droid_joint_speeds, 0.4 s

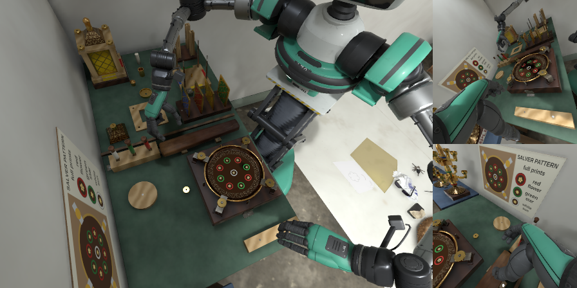R joints 69 65 -68 105 77 -51 49, 541 -189 168, -10 47 -88, 99 1 -11, 62, tips 15 6 124, 24 83 126, 6 82 125, -10 40 66, -22 39 59. L joints 69 68 -58 80 123 -77 -70, 515 322 208, 5 -17 -98, -24 95 -18, 92, tips 15 7 124, 21 -100 126, 4 -101 125, -12 -101 122, -27 -100 105. Torso joints 264. Base. Camera 755 188 805, -40 -31 -86, -71 70 8

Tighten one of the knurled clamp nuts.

[0.22, -0.52, -0.29, 0.12, -0.43, -0.28, -0.63, 0.43, 0.000, -0.003, 0.000, 0.000, -0.003, 0.000, 0.000, -0.003, 0.000, 0.000, 0.002, 0.002, 0.000, 0.000, 0.000, 0.00, 0.00, 0.00, 0.00, 0.00, 0.00, 0.00, 0.04, 0.000, 0.000, 0.000, 0.000, 0.000, 0.000, 0.000, 0.000, 0.000, 0.000, 0.000, 0.000, 0.000, 0.000, 0.000, 0.000, 0.000, 0.000, 0.000]
